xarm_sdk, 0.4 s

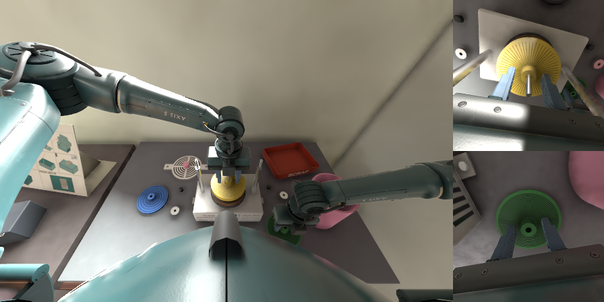R 276 -194 24, 0 0 -100, -1 -100 0, 45. L 379 -6 153, 0 0 -100, 0 -100 0, 45. Base. Head 0 46. Camera 110 0 557, 70 0 -72, 0 -100 0
right.set_servo_cartesian([276.1, -193.6, 23.7, 179.9, 0.2, -0.6])
right.set_gripper_position(345)
left.set_servo_cartesian([378.9, -5.6, 153.4, -179.9, 0.1, -0.2])
left.set_gripper_position(346)
base.move(0.0, 0.0, 0.0)
head.move(0.0, 45.9)

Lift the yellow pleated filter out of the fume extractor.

right.set_servo_cartesian([276.1, -193.6, 23.8, 180.0, 0.3, -0.5])
left.set_servo_cartesian([379.9, -5.7, 146.4, -179.9, 0.1, -0.2])
base.move(-0.2, 0.0, 0.0)
